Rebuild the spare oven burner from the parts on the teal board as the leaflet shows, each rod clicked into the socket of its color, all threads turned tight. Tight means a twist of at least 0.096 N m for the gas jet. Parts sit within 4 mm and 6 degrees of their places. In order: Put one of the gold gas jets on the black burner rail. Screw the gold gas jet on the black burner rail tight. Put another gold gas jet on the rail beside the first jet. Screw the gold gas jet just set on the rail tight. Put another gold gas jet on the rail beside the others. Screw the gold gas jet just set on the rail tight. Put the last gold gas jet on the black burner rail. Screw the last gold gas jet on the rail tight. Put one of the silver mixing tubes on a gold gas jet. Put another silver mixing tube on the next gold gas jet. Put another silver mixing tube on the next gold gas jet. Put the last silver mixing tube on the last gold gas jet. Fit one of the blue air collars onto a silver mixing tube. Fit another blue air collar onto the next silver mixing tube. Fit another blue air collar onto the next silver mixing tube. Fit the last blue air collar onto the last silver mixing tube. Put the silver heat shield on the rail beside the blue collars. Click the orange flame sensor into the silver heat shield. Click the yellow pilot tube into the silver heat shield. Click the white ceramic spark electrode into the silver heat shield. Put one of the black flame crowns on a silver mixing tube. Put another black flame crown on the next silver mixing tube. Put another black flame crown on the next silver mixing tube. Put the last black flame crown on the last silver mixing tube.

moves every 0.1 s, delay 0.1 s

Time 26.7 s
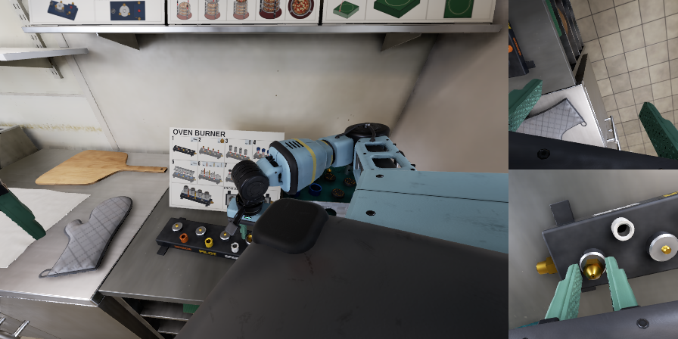C536 R500621329500600500400500502028e573557352 L423555272500600500442500418110e408505197 E445536

R500500500500447501500
R500500500500447500500
R500500500500447500500
R500500500500447500500
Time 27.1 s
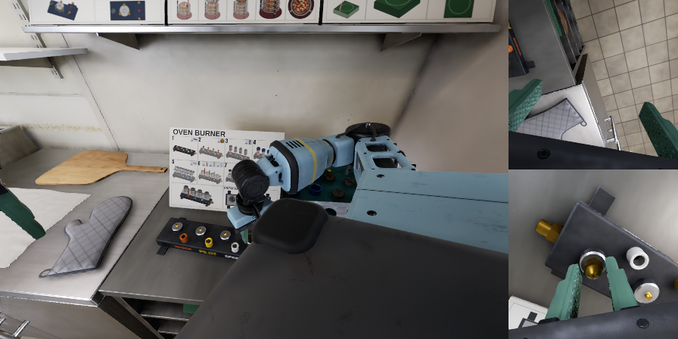C536 R500621329499600500429500429028e573558351 L423555272500600501442500418110e408505197 E445536

R500500500500448500500
R500500500500447500500
R500500500500447500500e499496501
R500500500500447500500
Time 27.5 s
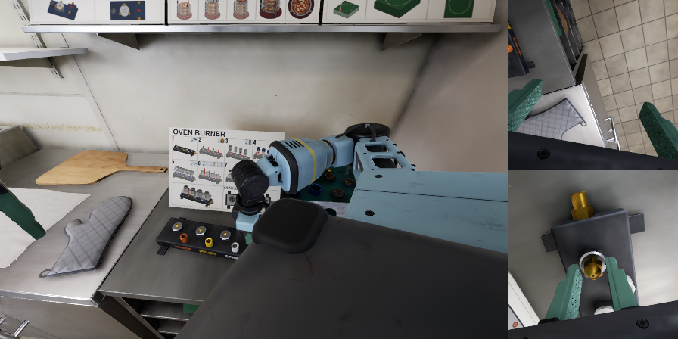C536 R500621329500600500502500400028e573557352 L423555272500600500442500418110e408505197 E445536

R500500500500447501500
R501501500500446500500
R500500500500447500500
R499500500500447500500
